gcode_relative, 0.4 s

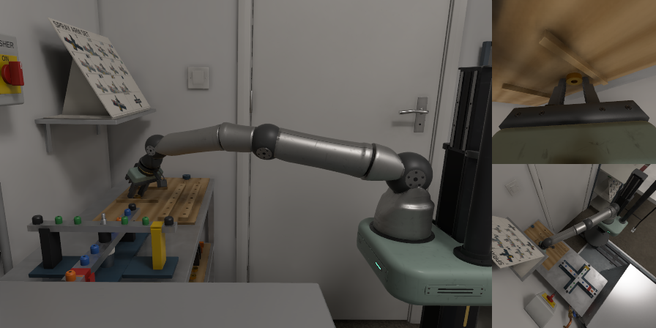R 848 -266 24, 46 -35 -82, 61 79 0, 31. Base. Camera 478 889 403, -1 -97 -23, -100 1 1

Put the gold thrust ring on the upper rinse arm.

G91 G1 X0.1 Y0.0 Z9.5 A0.0 B0.0 C0.0 S0.4
